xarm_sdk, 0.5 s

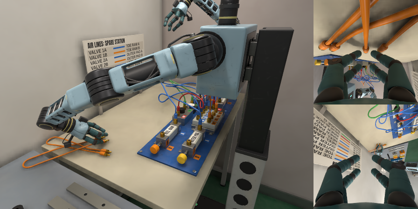R 398 -229 461, 32 56 -77, -87 50 0, 26, tips 19 -21 131, 19 21 131, -19 21 131, -19 -21 131. L 462 282 39, -38 -69 -61, 88 -48 0, 19, tips 18 18 131, 19 -17 130, -19 -17 131, -19 17 131. Base. Camera -110 765 495, 47 -78 -40, -86 -51 -2
right.set_servo_cartesian([398.0, -229.1, 461.2, 179.7, 39.9, -120.0])
right.set_gripper_position(199)
right.move_thumb(18.7, -20.9, 130.7)
right.move_index(18.6, 21.4, 130.7)
right.move_middle(-18.6, 20.8, 130.7)
right.move_ring(-18.6, -21.0, 130.5)
left.set_servo_cartesian([461.8, 282.3, 38.6, 180.0, 52.2, 61.4])
left.set_gripper_position(146)
left.move_thumb(18.5, 18.4, 131.3)
left.move_index(18.6, -16.9, 130.4)
left.move_middle(-18.6, -16.9, 130.6)
left.move_ring(-18.6, 17.4, 130.6)
base.move(0.0, 0.0, 0.0)

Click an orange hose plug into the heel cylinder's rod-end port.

right.set_servo_cartesian([398.0, -229.2, 461.2, 179.7, 40.0, -120.0])
right.set_gripper_position(201)
right.move_index(18.6, 21.2, 130.6)
right.move_middle(-18.6, 20.0, 130.5)
right.move_ring(-18.6, -21.1, 130.5)
left.set_servo_cartesian([462.2, 281.0, 27.6, 179.9, 52.0, 61.3])
left.set_gripper_position(156)
left.move_thumb(18.5, 18.6, 131.5)
left.move_index(18.6, -18.1, 130.7)
left.move_middle(-18.6, -18.0, 131.0)
left.move_ring(-18.6, 18.6, 130.9)
base.move(0.1, 0.0, 0.0)
